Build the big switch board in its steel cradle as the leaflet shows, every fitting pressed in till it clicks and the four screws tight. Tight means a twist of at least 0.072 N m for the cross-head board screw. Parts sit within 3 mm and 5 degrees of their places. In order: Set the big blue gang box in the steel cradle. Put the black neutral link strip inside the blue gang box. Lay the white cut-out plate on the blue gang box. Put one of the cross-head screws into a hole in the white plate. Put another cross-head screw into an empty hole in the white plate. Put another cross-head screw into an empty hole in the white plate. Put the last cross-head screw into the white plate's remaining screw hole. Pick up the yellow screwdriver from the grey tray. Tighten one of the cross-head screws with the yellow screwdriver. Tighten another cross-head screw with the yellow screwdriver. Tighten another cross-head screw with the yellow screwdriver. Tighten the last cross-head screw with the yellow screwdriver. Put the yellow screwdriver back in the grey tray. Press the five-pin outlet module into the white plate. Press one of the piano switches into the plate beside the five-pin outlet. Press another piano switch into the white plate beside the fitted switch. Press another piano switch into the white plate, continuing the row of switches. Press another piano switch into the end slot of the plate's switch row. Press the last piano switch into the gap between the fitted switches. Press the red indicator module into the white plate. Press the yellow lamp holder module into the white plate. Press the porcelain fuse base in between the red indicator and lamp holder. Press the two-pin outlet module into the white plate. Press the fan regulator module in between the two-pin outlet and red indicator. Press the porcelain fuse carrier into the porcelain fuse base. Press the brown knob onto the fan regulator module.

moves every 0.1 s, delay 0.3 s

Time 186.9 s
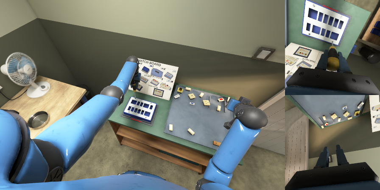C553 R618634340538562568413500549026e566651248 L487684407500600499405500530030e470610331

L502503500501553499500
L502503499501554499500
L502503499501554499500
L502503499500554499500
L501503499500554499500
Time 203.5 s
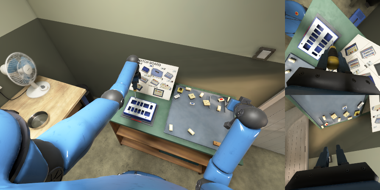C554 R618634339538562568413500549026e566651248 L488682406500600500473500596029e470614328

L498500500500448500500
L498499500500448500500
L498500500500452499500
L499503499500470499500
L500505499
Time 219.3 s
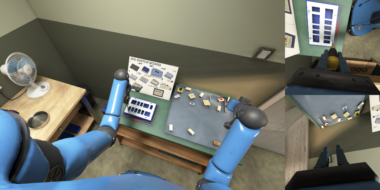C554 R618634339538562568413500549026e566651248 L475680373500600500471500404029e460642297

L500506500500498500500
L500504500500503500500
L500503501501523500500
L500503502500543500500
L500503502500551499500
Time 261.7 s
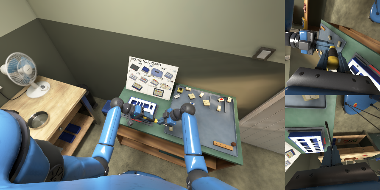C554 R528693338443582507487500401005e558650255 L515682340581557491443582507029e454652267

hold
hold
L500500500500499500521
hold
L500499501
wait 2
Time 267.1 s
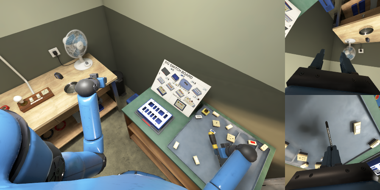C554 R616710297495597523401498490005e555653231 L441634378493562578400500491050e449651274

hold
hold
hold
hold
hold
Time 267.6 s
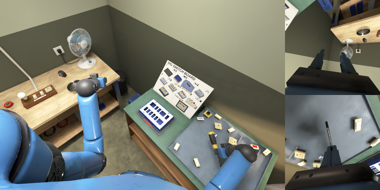C553 R617710297496597523401498490005e558653232 L442634378493562578400500491050e451651274

hold
hold
hold
L500501500
Re500504500 L501504500e500504500
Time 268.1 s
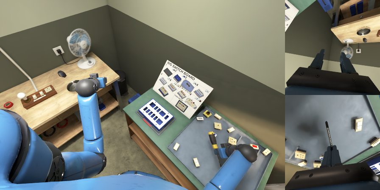C554 R616710297495597523401498490005e557653232 L442634378493562578400500491050e450651273

Re500508500 L501507500e500508500
R500499500e500511500 L500510500e500511501
Re501513501 L499512500e500513501
R500498500e501516501 L499515500e500515500
Re502518501 L500516499e500517500
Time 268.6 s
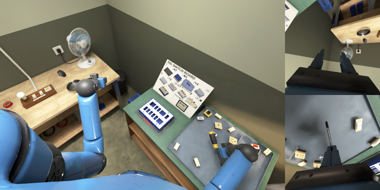C554 R616708297496597523401498490005e557653232 L442634378493562578400500491050e450651273

Re502519502 L500518499e500519500
Re502520502 L500519500e500520500
Re503520502 L500520500e500520500
Re503520503 L500520500e500520500
Re504520503 L500520500e500520500
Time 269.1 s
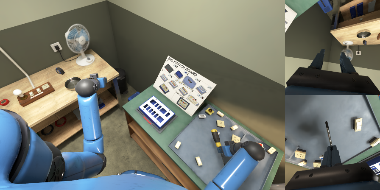C554 R616698297496597523401498490005e558652233 L442634378493562578400500491050e451650273

Re504520504 L500519500e500520501
Re505519504 L500518500e500519501
R500500500e505517504 L500516500e500517501
Re504514503 L500514500e500515500
Re503512503 L500511499e500512500
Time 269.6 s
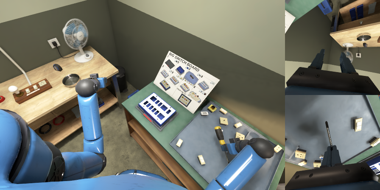C554 R616687297496597523401498490005e560652234 L442634378493562578400500491050e451650273

R500500500e503509502 L500509499e500509500
Re502506501 L500506500e500506500
hold
hold
R510500494499503500500
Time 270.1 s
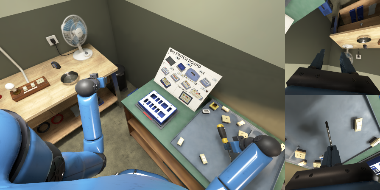C554 R616680297496597523401498490005e562653236 L442634378493562578400500491050e450651274

R523501486498508501500
R540501478497516501500
R553500471496524500500 L500500499
R558500466495529501500
R560500465493531502500
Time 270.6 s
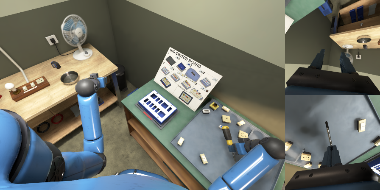C554 R623680293496598522400497499005e564653237 L442634378493562578400500491050e451651274

R560500465493532501500 L500500500
R559501466493532501500
R555505468494528501500
R548511472495522500500
R530519482497513499500
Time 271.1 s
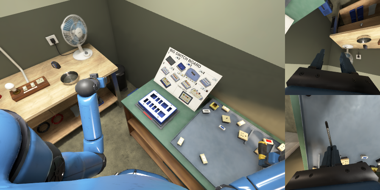C554 R655680274503599511415497553005e581649242 L442634378493562578400500491050e450651273

R513523492499506499500
R504518498
R500510500
R499505500
R500503500
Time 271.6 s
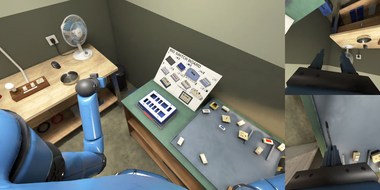C553 R673689264504600504434499575005e594645242 L442634378493562578400500491050e450651274

hold
hold
hold
hold
hold
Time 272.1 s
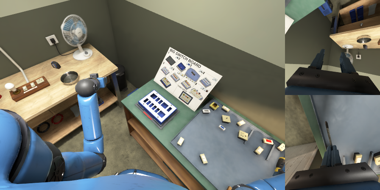C554 R673692264504600504434500575005e594645242 L442634378493562578400500491050e450651274

hold
R500506500
R500513500
R499517500
R499517500
R500516500500501499500
R500514500
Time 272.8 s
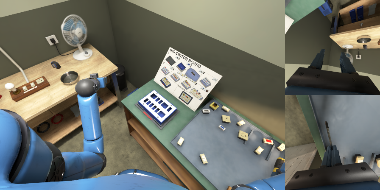C554 R673696264504600504434500575005e594645242 L442634378493562578400500491050e450651274

R499510500
R499508499
hold
hold
hold
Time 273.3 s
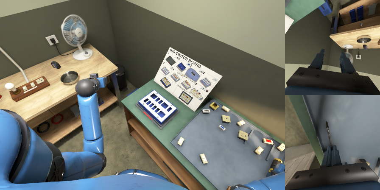C553 R674702264506600505434500575005e593646242 L442634378493562578400500491050e451651274

R499502500
R499500500499500501517
hold
hold
hold
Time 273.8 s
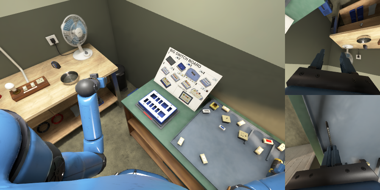C553 R673702264506600504434500575005e593645241 L442634378493562578400500491050e451651273

hold
hold
hold
hold
R500488499
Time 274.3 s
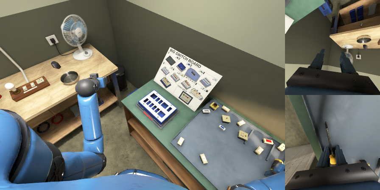C554 R673703264505600504434500575022e593645242 L442634378493562578400500491050e451651273

R500474500500498500540
R499460506500491500500
R497452515499483500500
R494463526498474500500
R492480535498466500500
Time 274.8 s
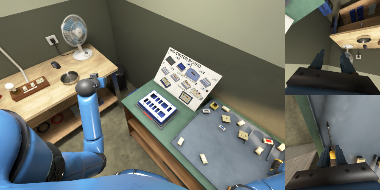C554 R673695264505600504432500573022e593645242 L442634378493562578400500491050e450651274

R492492538498462500500
R493497537498462500500
R492500536498463500500
R492500535498463500500
R492499534499462500500
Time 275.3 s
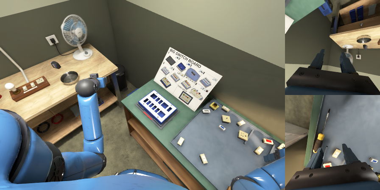C554 R669681281504600503403503523062e596643248 L442634378493562578400500491050e450651273

R492500535499462500500
R492500536499463500500
R491500537499463501500
R491504539499464501500
R492510538500468500500
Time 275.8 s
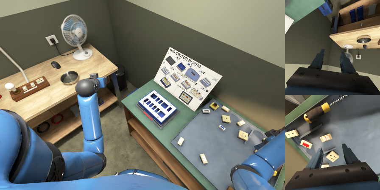C553 R665681301502600501412502453062e598640257 L442634378493562578400500491050e450651274

R494517526500479500500
R497520512500490500500
R499516503
R500510500
R500505500
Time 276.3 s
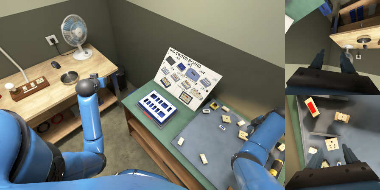C554 R661687318500600500449500414062e600635267 L442634378493562578400500491050e451651273

R500502500
R500501500
hold
hold
hold
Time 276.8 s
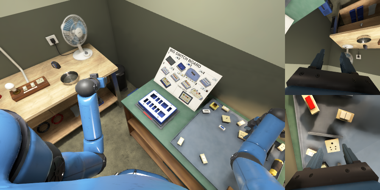C554 R661691319500600500450500413062e599635268 L442634378493562578400500491050e450651273

hold
R500505500
R499511500
R499514500
R500514500
R500510500
R500506500
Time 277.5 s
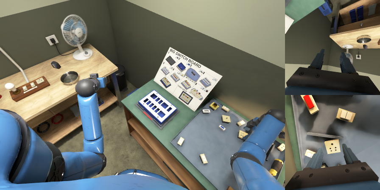C554 R661694319500600500450500413062e599635267 L442634378493562578400500491050e450651273

hold
hold
R500500500500500500460
R500500499500500501460
R500499500500500500460
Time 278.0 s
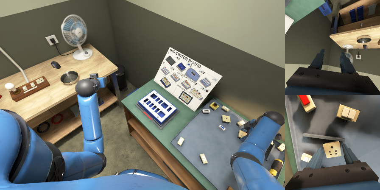C554 R661699319500600500450500413062e599635268 L442634378493562578400500491050e450651273

hold
R500500500500500500460
R500500499500500500490
R500500499500500500490
R500500500500500500490
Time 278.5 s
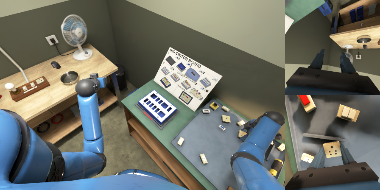C554 R661699319500600500450500413048e599635268 L442634378493562578400500491050e450651273

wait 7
R500500501
hold
hold
hold
R500489500
R499476500500499500500
R493460501500497500500
R484451504500495501500
